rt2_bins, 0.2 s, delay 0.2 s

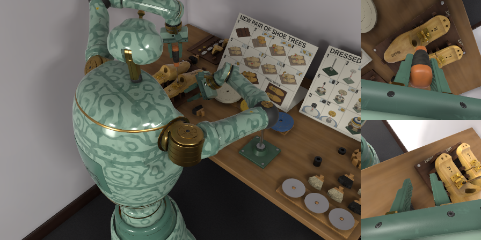R 376 116 961, -51 60 -62, 31 80 51, 33. L 422 250 1079, 0 0 -100, -77 64 0, 29. Base. Camera -345 -805 1982, 41 57 -71, 77 -63 -6

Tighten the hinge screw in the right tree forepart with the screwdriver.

0 128 128 128 128 128 128 179 128 128 128 128 129 39 211 128 128 128
